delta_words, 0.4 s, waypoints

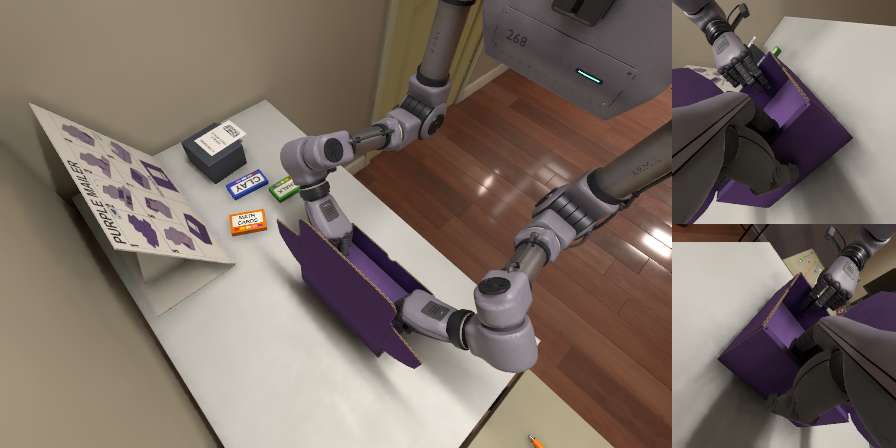R 18 702 367, -11 96 -24, 71 -9 -70, 21, tips 15 28 124, 22 64 126, 5 65 125, -11 39 61, -27 38 59. L 177 702 200, -24 97 -5, 66 12 -74, 6, tips 15 -34 124, 21 -55 126, 5 -55 125, -12 -42 57, -28 -40 52. Base. Camera 746, 4 85 52, 100 -4 0

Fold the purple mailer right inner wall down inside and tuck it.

R right 4 down 17 away 1 tipaway 2 tipright 1 close 1t500500500i500500500m500500500r500504514l500500501 L right 2 down 1 tipaway 0 open 3t500501500i500497500m500498500r500500500l500500500 B500500500
